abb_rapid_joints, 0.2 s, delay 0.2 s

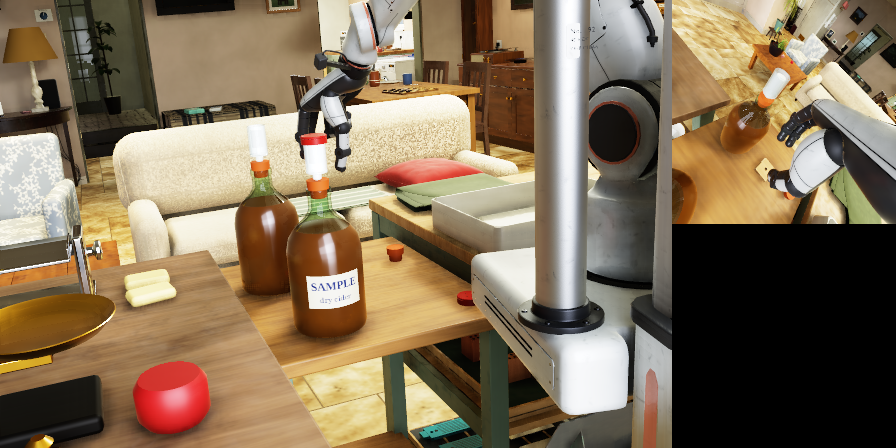R joints -26 23 96 5 28 -24, 661 334 272, 0 1 -100, 84 55 1, 56, tips 21 27 176, 34 105 178, 9 105 178, -14 57 94, -31 56 85. Torso joints 560. Base. Camera -729 451 531, 96 -9 -27, -11 -99 -8
MoveAbsJ [-25.6,23.4,95.8,4.9,27.9,-24.0], vmax, fine, tool0;
g_MoveTo 56.4;
Set_thumb [21.4,27.3,176.2];
Set_index [33.6,105.2,177.7];
Set_middle [9.3,104.9,178.0];
Set_ring [-14.3,57.0,93.7];
Set_little [-30.7,55.7,84.8];
Set_torso [560.2];
Set_base [0.0,0.0,0.0];

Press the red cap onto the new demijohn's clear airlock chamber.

MoveAbsJ [-19.9,20.3,108.4,31.2,23.7,-57.7], vmax, fine, tool0;
g_MoveTo 56.5;
Set_middle [9.2,105.7,177.9];
Set_ring [-14.4,57.0,93.6];
Set_little [-30.4,55.8,84.9];
Set_base [0.1,0.0,0.0];
